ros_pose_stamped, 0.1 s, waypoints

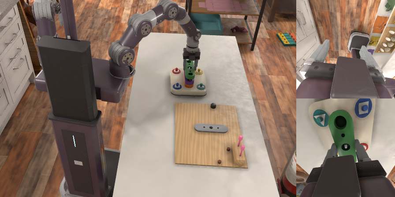R 392 -503 122, 0 1 -100, -19 98 1, 54. L 436 353 288, 0 0 -100, 0 -100 0, 94. Base. Camera -1220 -594 1219, 75 16 -64, 22 -98 1
right_pose: {position: {x: 0.3916, y: -0.5032, z: 0.1220}, orientation: {x: 0.097, y: -0.995, z: -0.003, w: 0.001}}
right_gripper: {position: 0.0536}
left_pose: {position: {x: 0.4357, y: 0.3530, z: 0.2877}, orientation: {x: -1.000, y: 0.000, z: 0.001, w: 0.000}}
left_gripper: {position: 0.0940}
base: {forward: 0.0000, left: 0.0000, turn_left: 0.000}

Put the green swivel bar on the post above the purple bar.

right_pose: {position: {x: 0.3915, y: -0.5025, z: 0.1092}, orientation: {x: 0.092, y: -0.996, z: 0.002, w: 0.006}}
right_gripper: {position: 0.0449}
left_pose: {position: {x: 0.4352, y: 0.3531, z: 0.2877}, orientation: {x: -1.000, y: 0.000, z: 0.001, w: 0.000}}
base: {forward: -0.0001, left: 0.0002, turn_left: 0.000}
